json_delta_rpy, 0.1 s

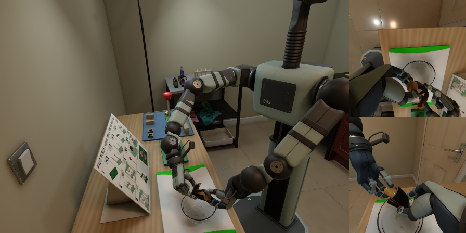R 602 11 955, -39 59 -70, 86 51 -5, 11, tips 13 23 105, 12 55 106, 6 38 53, -8 36 48. L 584 62 971, 30 -90 -32, 26 -25 93, 22, tips 13 -22 104, 20 -57 106, 5 -57 105, -8 -34 53. Base. Camera 931 418 1529, -49 -75 -45, -81 58 -7

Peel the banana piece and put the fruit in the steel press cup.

{"right": {"position": {"x": 0.4, "y": -1.6, "z": 0.2}, "grip": 0.00}, "left": {"position": {"x": 0.1, "y": -0.3, "z": 0.1}, "grip": 0.24}}
